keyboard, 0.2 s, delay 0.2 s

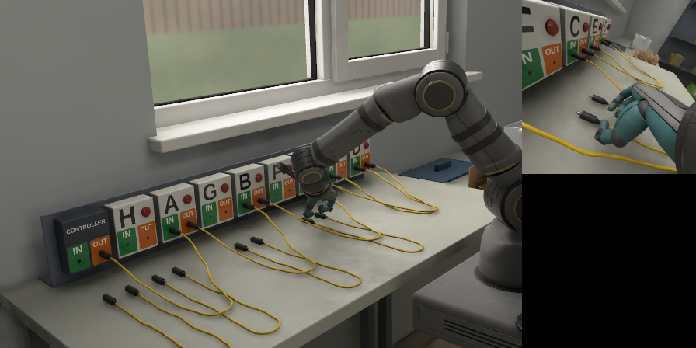R 105 461 1336, -28 89 36, 79 0 62, 11, tips 14 23 90, 14 56 91, 5 36 62. Base. Camera 487, -2 25 97, 100 6 0

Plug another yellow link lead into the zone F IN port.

> a1 f7 w1 x7 thumb 0 4 0 index 0 -5 0
